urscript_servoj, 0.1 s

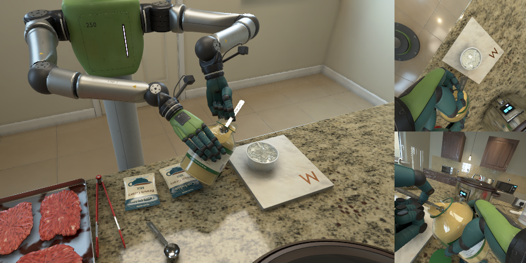R joints 83 -2 -93 68 27 -42 97, 670 235 145, 27 51 -82, 92 12 38, 96, tips 18 -15 122, 19 110 122, 2 103 126, -13 104 122, -28 94 107. L joints 88 57 -83 106 62 -80 -142, 633 311 197, 92 -4 -38, 36 -27 89, 0, tips 18 -38 106, 20 -51 107, 7 -45 63, -10 -43 56, -22 -42 51. Camera 1279 10 693, -76 23 -61, 29 96 0
servoj([1.4452, -0.0358, -1.6248, 1.1833, 0.4665, -0.7256, 1.6898]) # right
rq_move(0) # right
set_thumb([0.018, -0.015, 0.122]) # right
set_index([0.019, 0.110, 0.122]) # right
set_middle([0.002, 0.103, 0.126]) # right
set_ring([-0.013, 0.104, 0.122]) # right
set_little([-0.028, 0.094, 0.107]) # right
servoj([1.5419, 1.0021, -1.4565, 1.8499, 1.0739, -1.3990, -2.4818]) # left
rq_move(255) # left
set_thumb([0.018, -0.038, 0.106]) # left
set_index([0.020, -0.051, 0.107]) # left
set_middle([0.007, -0.045, 0.063]) # left
set_ring([-0.010, -0.043, 0.056]) # left
set_little([-0.022, -0.042, 0.051]) # left

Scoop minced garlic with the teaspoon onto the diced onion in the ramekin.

servoj([1.4530, -0.0316, -1.6236, 1.1945, 0.4712, -0.7347, 1.6861]) # right
rq_move(11) # right
set_thumb([0.016, 0.023, 0.125]) # right
set_index([0.020, 0.082, 0.129]) # right
set_middle([0.004, 0.077, 0.124]) # right
set_ring([-0.012, 0.099, 0.123]) # right
set_little([-0.028, 0.091, 0.108]) # right
servoj([1.5388, 0.9936, -1.4574, 1.8448, 1.0754, -1.4011, -2.4792]) # left
set_thumb([0.019, -0.046, 0.103]) # left
set_index([0.022, -0.042, 0.101]) # left
set_ring([-0.010, -0.044, 0.056]) # left
